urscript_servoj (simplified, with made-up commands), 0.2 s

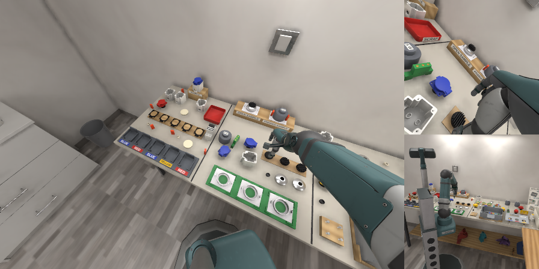R joints -59 12 114 18 0, 322 459 116, 0 0 -100, 52 86 0, 48, tips 15 4 124, 15 90 125, 6 43 74. Torso joints 492. Base. Head 76 55. Camera -43 243 633, 14 56 -82, 97 -24 0
servoj([-1.0238, 0.2015, 1.9894, 0.3085, -0.0030])
rq_move(128)
set_thumb([0.015, 0.004, 0.124])
set_index([0.015, 0.090, 0.125])
set_middle([0.006, 0.043, 0.074])
set_torso([0.492])
set_base([0.000, 0.000, 0.0000])
set_head([1.3279, 0.9591])

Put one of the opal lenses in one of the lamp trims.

servoj([-0.9434, 0.3184, 1.8328, 0.3455, -0.0031])
set_middle([0.006, 0.043, 0.075])
set_base([0.000, 0.000, 0.0002])
